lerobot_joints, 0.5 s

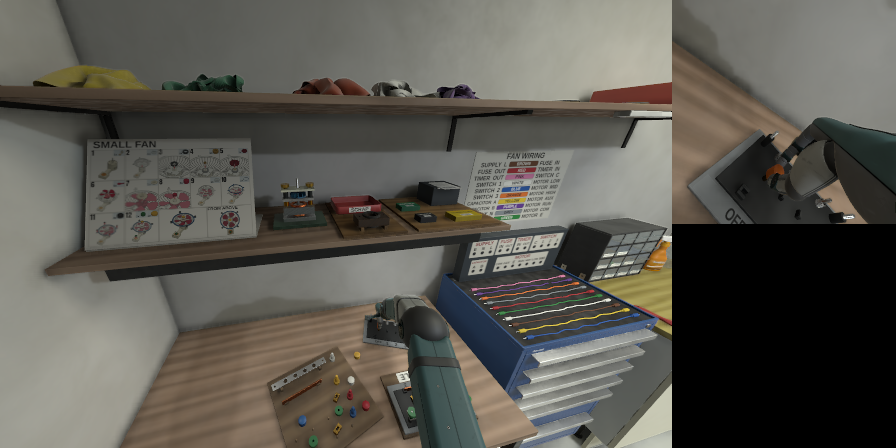R joints 6 65 67 9 0, 790 -60 60, 3 0 -100, 99 -10 3, 5, tips 15 32 124, 16 59 126, 7 44 63. Torso joints 704. Base. Camera 33 169 872, 92 -4 -39, -4 -100 0
{"j1.pos": 5.9, "j2.pos": 65.3, "j3.pos": 67.0, "j4.pos": 8.8, "j5.pos": 0.0, "grip.pos": 5, "thumb_x.pos": 15.1, "thumb_y.pos": 32.0, "thumb_z.pos": 124.2, "index_x.pos": 15.6, "index_y.pos": 59.1, "index_z.pos": 125.5, "middle_x.pos": 6.9, "middle_y.pos": 44.4, "middle_z.pos": 63.3, "t1.pos": 703.5, "forward.pos": 0.0, "left.pos": 0.0, "turn_left.pos": 0.0}

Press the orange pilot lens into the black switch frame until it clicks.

{"j1.pos": 5.9, "j2.pos": 66.6, "j3.pos": 66.4, "j4.pos": 8.1, "j5.pos": 0.0, "grip.pos": 0, "thumb_x.pos": 17.0, "thumb_y.pos": 48.1, "thumb_z.pos": 119.3, "index_x.pos": 18.4, "index_y.pos": 44.1, "index_z.pos": 120.3, "middle_x.pos": 6.9, "middle_y.pos": 44.5, "middle_z.pos": 63.3, "t1.pos": 703.5, "forward.pos": 0.2, "left.pos": 0.0, "turn_left.pos": 0.0}
